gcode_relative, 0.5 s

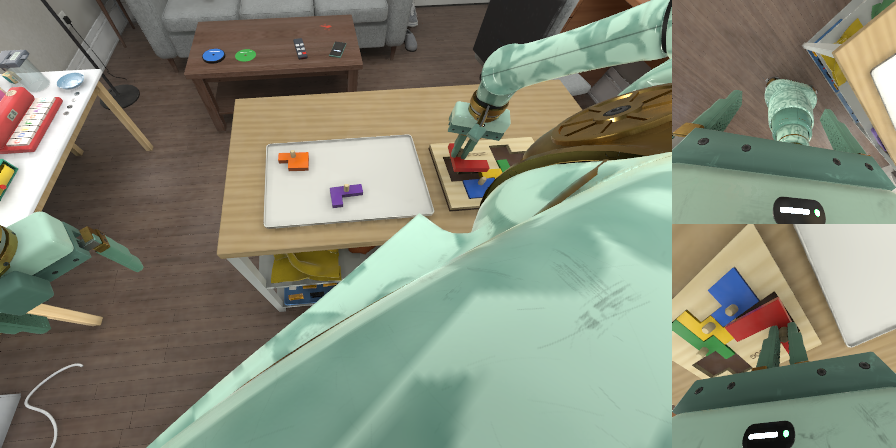R 261 -585 79, 0 0 -100, 83 56 0, 12. L 389 143 237, 0 0 -100, 0 -100 0, 110. Head -41 62. Camera 109 -43 591, 35 -31 -88, -66 -75 0

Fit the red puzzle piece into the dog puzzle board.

T1 G91 G1 X-2.7 Y-1.0 Z-19.5 A0.0 B0.1 C4.1 S0.0
